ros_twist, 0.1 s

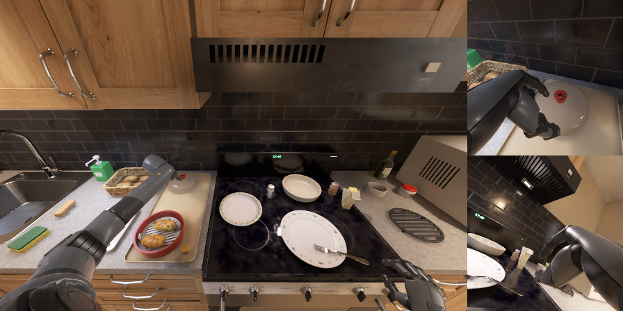R 528 -283 118, 80 16 -57, 59 -5 81, 23, tips 17 27 123, 25 66 125, 6 67 125, -14 67 121. L 628 612 118, 42 -22 -88, -39 -92 5, 38, tips 17 -8 124, 27 -82 125, 6 -43 74, -13 -40 66. Base. Camera 133 38 641, 79 36 -50, 41 -91 0

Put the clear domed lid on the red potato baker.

right_twist: {linear: {x: 0.000, y: 0.000, z: 0.000}, angular: {x: 0.00, y: 0.00, z: 0.00}}
right_gripper: {position: 0.023}
right_thumb: {thumb_x: 0.000, thumb_y: 0.000, thumb_z: 0.000}
right_index: {index_x: 0.000, index_y: 0.000, index_z: 0.000}
right_middle: {middle_x: 0.000, middle_y: 0.000, middle_z: 0.000}
right_ring: {ring_x: 0.000, ring_y: 0.000, ring_z: 0.000}
left_twist: {linear: {x: 0.091, y: 0.039, z: 0.004}, angular: {x: -0.10, y: 0.09, z: 0.41}}
left_gripper: {position: 0.040}
left_thumb: {thumb_x: 0.000, thumb_y: 0.000, thumb_z: 0.000}
left_index: {index_x: 0.000, index_y: 0.000, index_z: 0.000}
left_middle: {middle_x: 0.000, middle_y: 0.000, middle_z: 0.000}
left_ring: {ring_x: 0.000, ring_y: 0.000, ring_z: 0.000}
cmd_vel: {linear: {x: 0.000, y: 0.000}, angular: {z: 0.00}}
